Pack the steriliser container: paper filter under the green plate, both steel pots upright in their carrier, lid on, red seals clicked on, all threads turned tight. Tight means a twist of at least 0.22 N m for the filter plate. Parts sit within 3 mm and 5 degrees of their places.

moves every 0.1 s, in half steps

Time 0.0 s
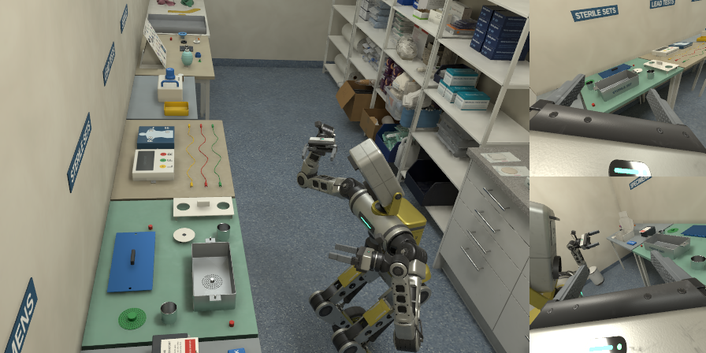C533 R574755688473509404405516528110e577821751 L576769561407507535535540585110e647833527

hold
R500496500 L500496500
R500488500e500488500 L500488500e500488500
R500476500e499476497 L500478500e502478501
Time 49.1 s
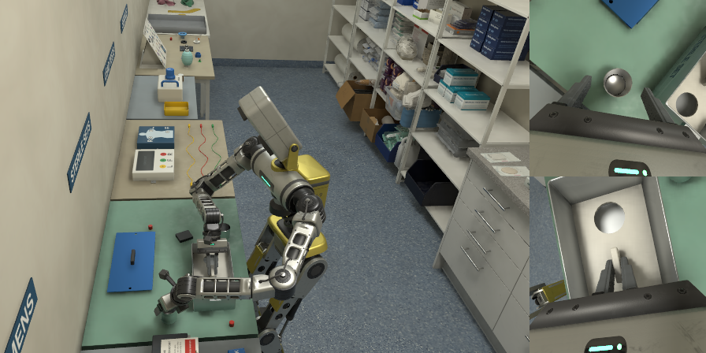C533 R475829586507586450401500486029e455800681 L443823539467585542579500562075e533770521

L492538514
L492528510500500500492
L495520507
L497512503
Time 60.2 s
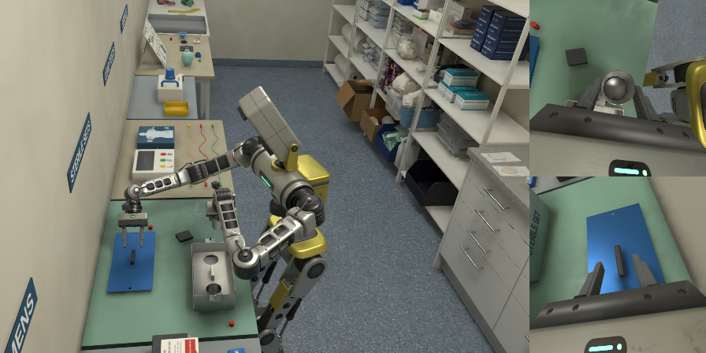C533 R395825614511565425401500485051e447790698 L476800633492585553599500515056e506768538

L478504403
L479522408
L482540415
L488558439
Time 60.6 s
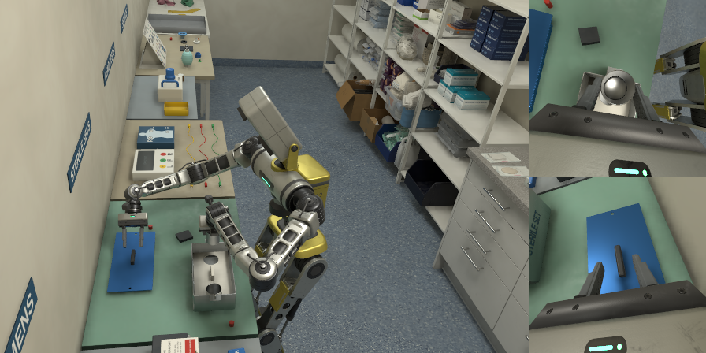C533 R395825614511565425401500485051e447790698 L472803613492584553599500515056e519769528

L494574472
L498570495
L499550502
L500526500
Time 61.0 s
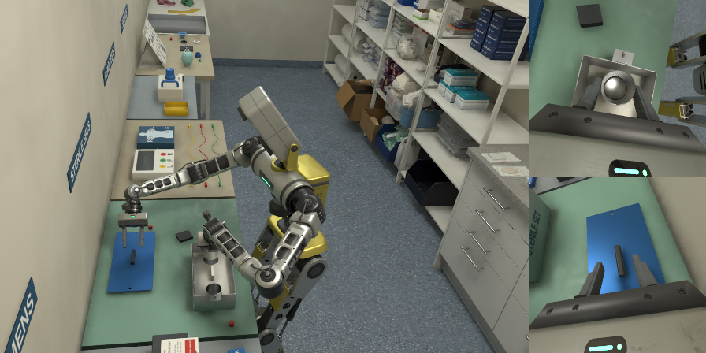C533 R395825614511565425401500485051e447790698 L471817610492585553599500515056e524775527

L500510500
hold
hold
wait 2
L502510501
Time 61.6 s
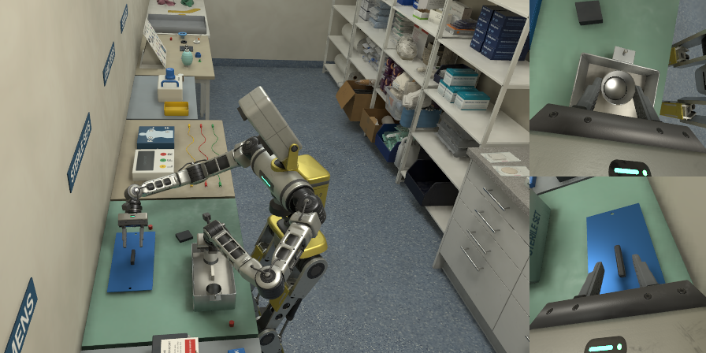C533 R395825614511565425401500485051e447790698 L471818610492585553599500515056e524776527

L502522501
L500530500
L500530500
L500532500
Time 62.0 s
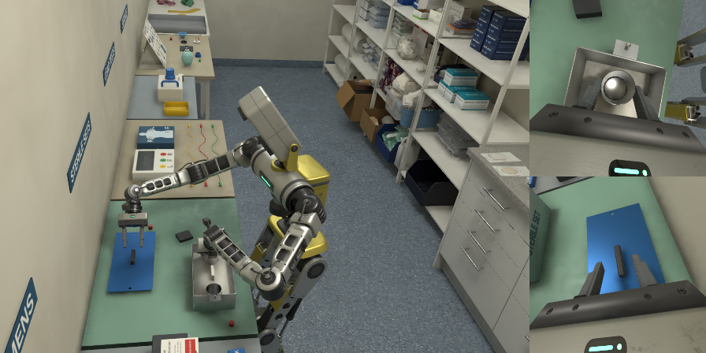C533 R395825614511565425401500485051e447790698 L471825610492585553599500515056e525778528

L501532498
L501522498
hold
hold
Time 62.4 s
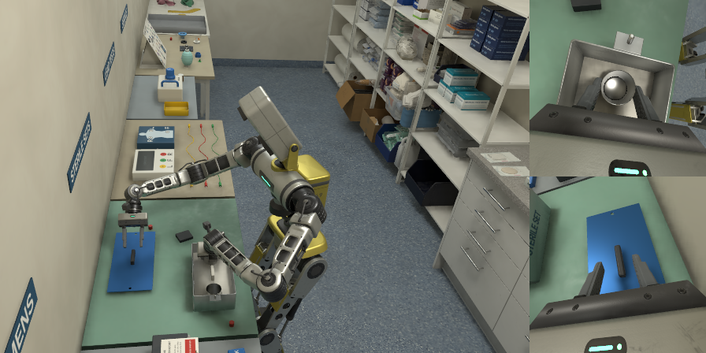C533 R395825614511565425401500485051e447790698 L472828610492585553599500515056e526780528

R501518487 L500500500499500502515
R501536477498500499494
R502540473 L500500500500500500500
R502532479500502500494
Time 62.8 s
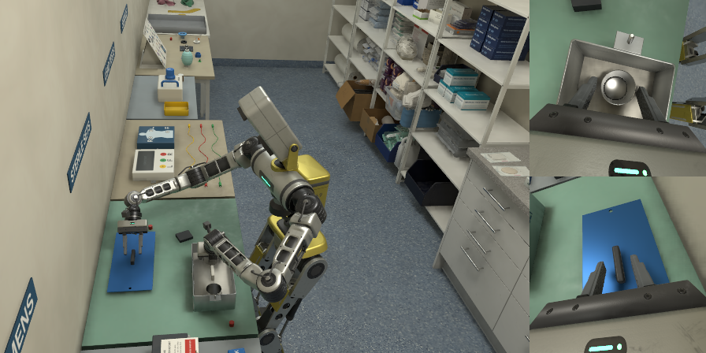C533 R396831609512564424401500485040e448791694 L472828610492585553599500515071e526780528

R501520486
R501514492500500500494 L500500500
hold
R501502498500500500494
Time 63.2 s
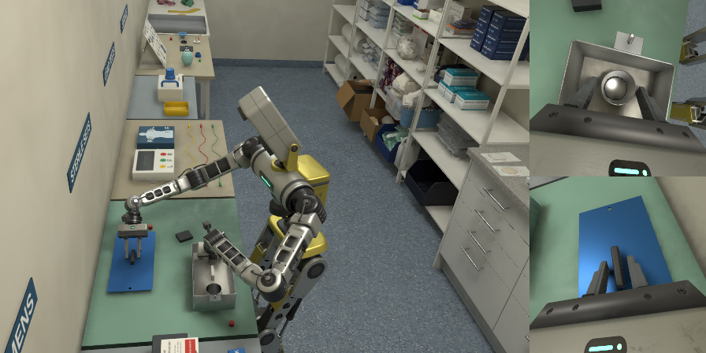C533 R396834608511564424401500486034e448792691 L472828610492585553599500515071e526780528

R500498500
R500500500500500500495
hold
hold
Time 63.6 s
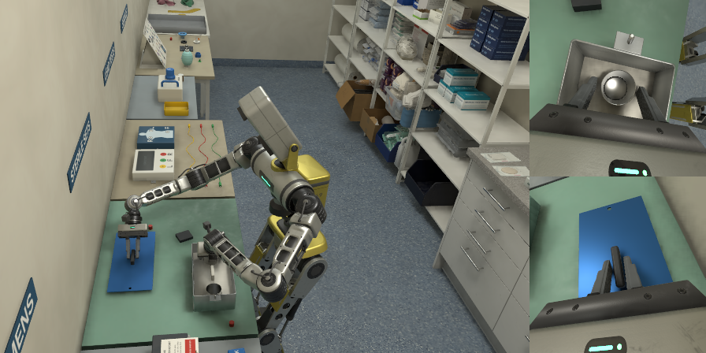C533 R396834608511564424401500486023e448792691 L472828610492585553599500515071e526780528

R500498500500500500477
hold
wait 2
R500492500 L500498500
R500460500 L500484500
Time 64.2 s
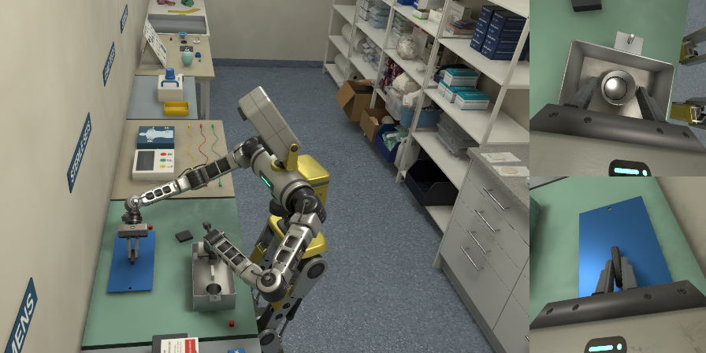C533 R396833608511565425401501486014e448792692 L472828610492585553599500515071e526780528

R500422500 L502466501
R500400500 L502446501
R499400502 L502436501
R499400502 L499430502
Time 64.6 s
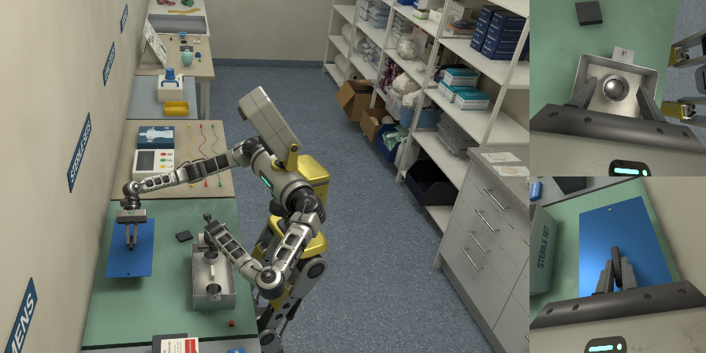C533 R396814608511565425401500486014e445787696 L472816610492585553599500515071e524776527

R500408500 L502434501
R500442500 L502458501
R500478500 L500484500
hold
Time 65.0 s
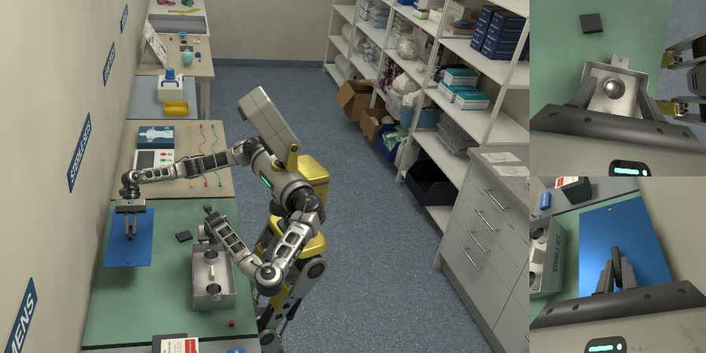C533 R396804608511565424401501486014e443782697 L472809610492585553599500515071e523772526

hold
B499500501
B490500508
B475500520
